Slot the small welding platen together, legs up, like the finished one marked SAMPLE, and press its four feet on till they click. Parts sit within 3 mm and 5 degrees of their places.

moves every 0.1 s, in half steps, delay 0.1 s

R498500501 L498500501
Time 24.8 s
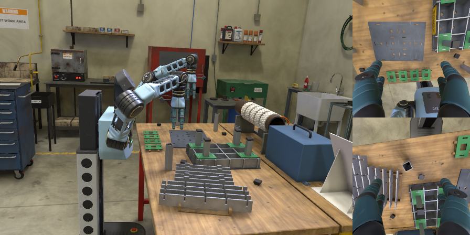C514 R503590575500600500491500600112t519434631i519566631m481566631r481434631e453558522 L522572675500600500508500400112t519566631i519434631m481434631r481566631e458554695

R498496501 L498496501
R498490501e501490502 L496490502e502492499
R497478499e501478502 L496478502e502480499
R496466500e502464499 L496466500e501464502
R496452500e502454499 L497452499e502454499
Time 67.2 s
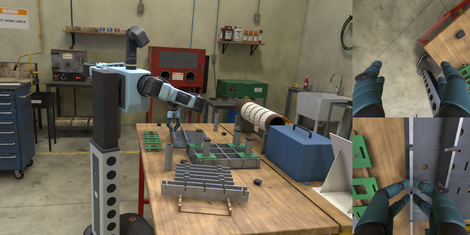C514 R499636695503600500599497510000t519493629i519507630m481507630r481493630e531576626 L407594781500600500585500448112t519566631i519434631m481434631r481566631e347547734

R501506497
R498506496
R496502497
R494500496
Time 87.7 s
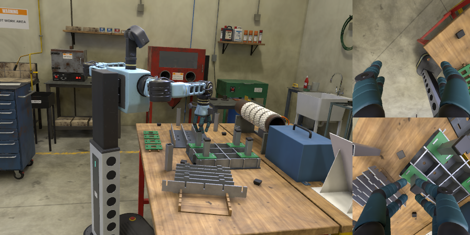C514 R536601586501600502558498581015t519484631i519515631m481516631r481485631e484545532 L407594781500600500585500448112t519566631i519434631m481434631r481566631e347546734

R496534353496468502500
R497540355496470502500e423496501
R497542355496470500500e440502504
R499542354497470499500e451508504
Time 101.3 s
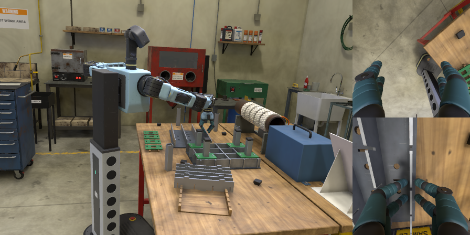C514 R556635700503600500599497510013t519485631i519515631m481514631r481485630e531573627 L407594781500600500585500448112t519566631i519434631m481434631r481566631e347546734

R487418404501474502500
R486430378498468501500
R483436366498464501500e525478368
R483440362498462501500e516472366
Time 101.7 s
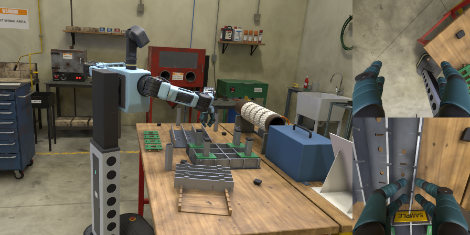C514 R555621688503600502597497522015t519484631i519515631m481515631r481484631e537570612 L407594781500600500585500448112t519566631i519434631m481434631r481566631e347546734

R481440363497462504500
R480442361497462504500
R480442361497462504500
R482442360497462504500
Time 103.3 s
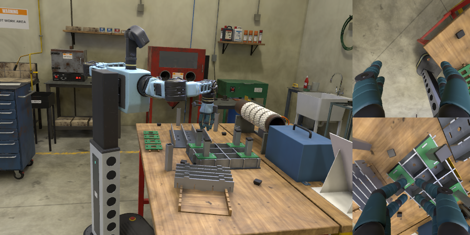C514 R543601598501600501545498589015t519484631i519515631m481515631r481484631e497543536 L407594781500600500585500448112t519566631i519434631m481434631r481566631e347546734

R480534361498462501500
R482558369498464501500
R483576377497466499500
R485586390496470500500
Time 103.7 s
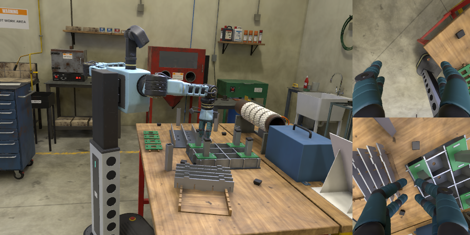C514 R540605576500600502525498597015t519484631i519515631m481515631r481484631e478539532 L407594781500600500585500448112t519566631i519434631m481434631r481566631e347546734

R487588404496474500500e469498499
R490580427497480499500e487506500
R493572448497486499500e499510498
R496558469
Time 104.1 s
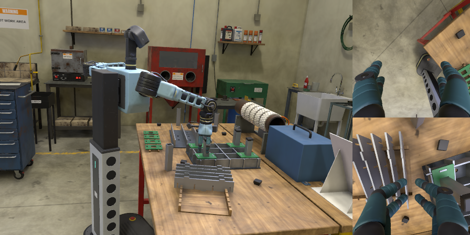C514 R538619560500600501509499600015t519484631i519515631m481515631r481484631e471538532 L407594781500600500585500448112t519566631i519434631m481434631r481566631e347546734

R498544483498496501500
R499528494
hold
hold
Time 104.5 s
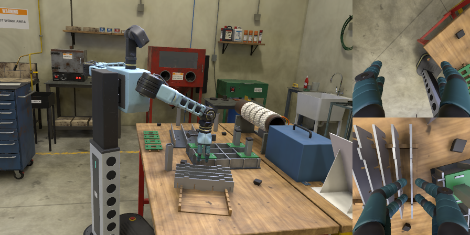C514 R537627556500600501506499600015t519484631i519515631m481515631r481484631e473540532 L407594781500600500585500448112t519566631i519434631m481434631r481566631e347546734

hold
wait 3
R501502502
hold
hold
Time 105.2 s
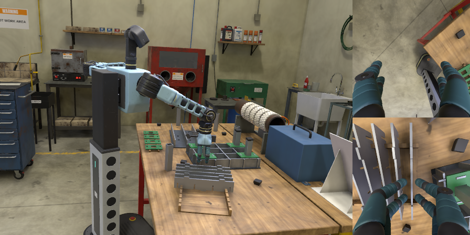C514 R537628556500600500506500600015t519484631i519515631m481515631r481484631e473540532 L407594781500600500585500448112t519566631i519434631m481434631r481566631e347546734

R501500502
hold
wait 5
R502514499499498498500
R502528499
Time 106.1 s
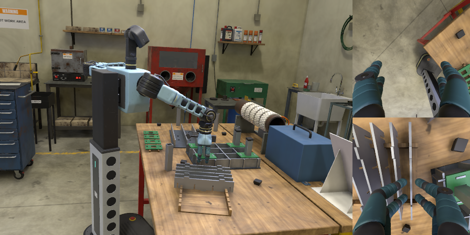C514 R537628556500600500506500600015t519484631i519515631m481515631r481484631e473540532 L407594781500600500585500448112t519566631i519434631m481434631r481566631e347546734

R502538499
R502540499t500505500i500496500m500495500r500505500
R502538499
R499534498t500506500i500496500r500505500
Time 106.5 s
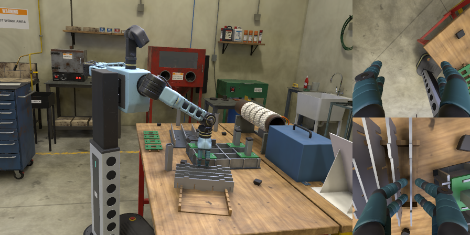C514 R538634556500600500505500600011t519487631i519514631m481513631r481486631e476540532 L407594781500600500585500448112t519566631i519434631m481434631r481566631e347546734

R500522500t500506500i500496500m500495500r500505500
Rt500506500i500496500m500495500r500505500
R500504500t500501500i500496500m500498500r500505500
Rt500502499i500499500m500498499r500502499
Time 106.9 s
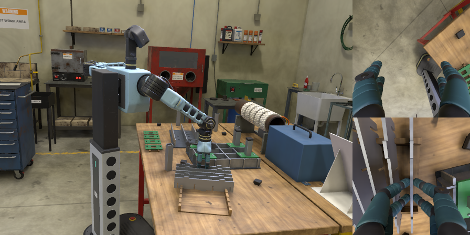C514 R538637556501600500505500600002t519492632i519510631m481510632r481491632e478541532 L407594781500600500585500448112t519566631i519434631m481434631r481566631e347546734

Rt500512494i500483492m500482491r500517491
Rt500523486i500470480m500468479r500531479
Rt500528481i500462470m500461469r500538469
Rr500537471
Rt500526483i500463471
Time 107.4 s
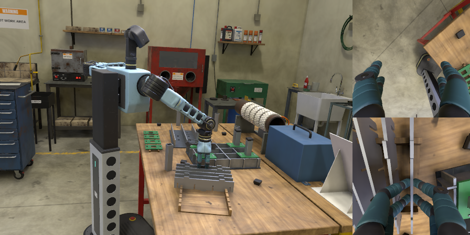C514 R538638556501600500505500600000t519494630i519508630m481508631r481494630e478541532 L407594781500600500585500448112t519566631i519434631m481434631r481566631e347546734

R500496500m500462470
R500482500
R500460500
R500428504e464490499
R498400510e456488501
R497376521e454486502
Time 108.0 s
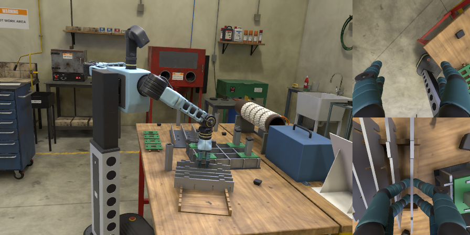C514 R538631556500600500505500600000t519494630i519508630m481508631r481494630e474540532 L407594781500600500585500448112t519566631i519434631m481434631r481566631e347546734

R494362534500498500500e461488503
R495360545
R494364556
R493380574501496502500
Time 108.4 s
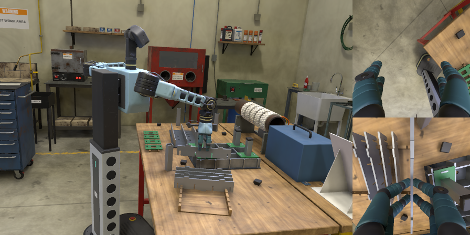C514 R537610561501600500504500600000t519494630i519508630m481508631r481494630e468538532 L407594781500600500585500448112t519566631i519434631m481434631r481566631e347546734

R491398597
R493424619503494501500
R491444633503494501500
R490466642503494501500
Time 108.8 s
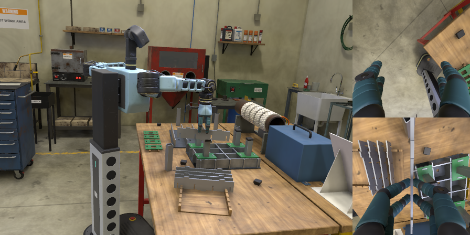C514 R537595574501600500503500600000t519494630i519508630m481508631r481494630e473537532 L407594781500600500585500448112t519566631i519434631m481434631r481566631e347546734

R489482647503494501500e623526516
R489492649503494501500e642536532
R488496650502494499500e650548545
R489496649504494498500
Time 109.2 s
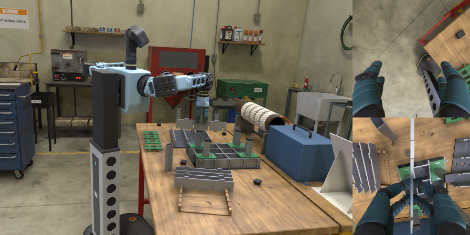C514 R535592600500600500499500600000t519494630i519508630m481508631r481494630e498542536 L407594781500600500585500448112t519566631i519434631m481434631r481566631e347546734

R488498650504494500500
R488500650504494500500
R487506648503494501500
R487526639503494501500e607568631
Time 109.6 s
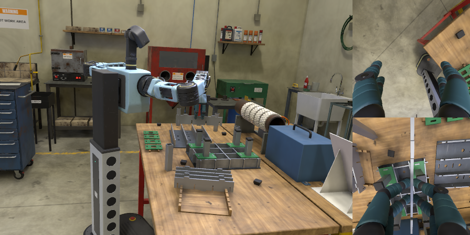C514 R534592621500600501496499600000t519494630i519508630m481508631r481494630e517550547 L407594781500600500585500448112t519566631i519434631m481434631r481566631e347546734

R487550630504494498500e579560619
R488578614504494498500
R489594603
R491602588502496499500
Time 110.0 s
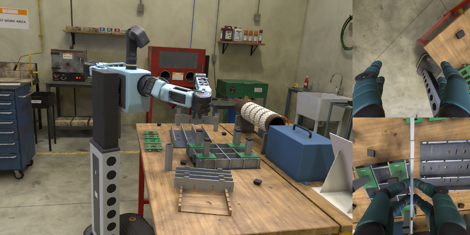C514 R533599642500600501493499600000t519494630i519508630m481508631r481494630e532561567 L407594781500600500585500448112t519566631i519434631m481434631r481566631e347546734

R492600577502496499500
R493590554
R496574533504498498500
R496558515t500525484i500463470
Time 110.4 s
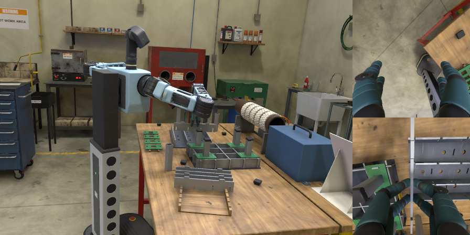C514 R532617657500600501491499600000t519494630i519508630m481508631r481494630e535571580 L407594781500600500585500448112t519566631i519434631m481434631r481566631e347546734

R498542505
R498524501
hold
hold
